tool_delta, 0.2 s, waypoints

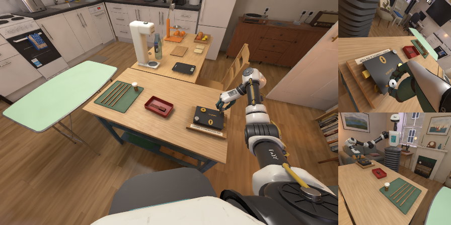R 344 556 455, 0 100 0, -100 0 -9, 19, tips 16 27 124, 24 60 125, 6 62 125, -10 43 56, -22 42 51. Base. Head -9 50. Camera 1424, 0 80 61, 100 0 0

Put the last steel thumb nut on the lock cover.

R500499511500500498485t502513496i499492498m500495498r500500500l500500500 B500500500
